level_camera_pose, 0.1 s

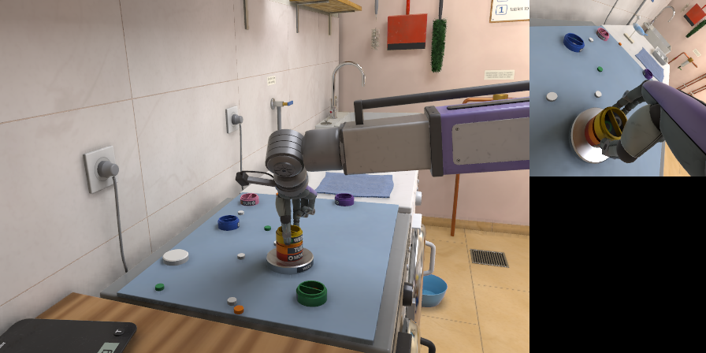R 39 373 839, 1 100 1, 19 -1 98, 49, tips 16 15 122, 24 79 123, 6 78 123, -8 28 65, -17 31 57. Base. Camera 1307, -1 28 96, 100 4 0
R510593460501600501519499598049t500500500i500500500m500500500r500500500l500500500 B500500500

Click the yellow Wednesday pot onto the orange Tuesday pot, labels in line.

R510594460501600501520498598034t501521495i499487499m500488497r500500498l501500501
